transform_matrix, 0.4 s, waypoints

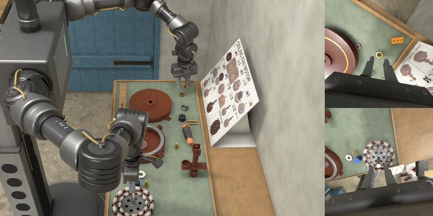R 375 -334 184, 1 0 -100, -3 -100 0, 28. L 594 296 73, 0 0 -100, 97 26 0, 28. Base. Camera 405 -1148 1294, 5 73 -69, 100 -4 4
right matrix: 0.999 -0.032 0.005 0.375 -0.032 -1.000 -0.001 -0.334 0.005 0.001 -1.000 0.184; gripper: 0.028
left matrix: -0.259 0.966 -0.004 0.594 0.966 0.259 -0.004 0.296 -0.003 -0.004 -1.000 0.073; gripper: 0.028
base: 0.000 0.000 0.000

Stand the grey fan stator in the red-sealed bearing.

right matrix: 0.971 -0.241 -0.003 0.376 -0.241 -0.971 -0.004 -0.336 -0.002 0.005 -1.000 0.145
left matrix: -0.260 0.966 -0.003 0.594 0.966 0.260 -0.004 0.296 -0.003 -0.004 -1.000 0.073
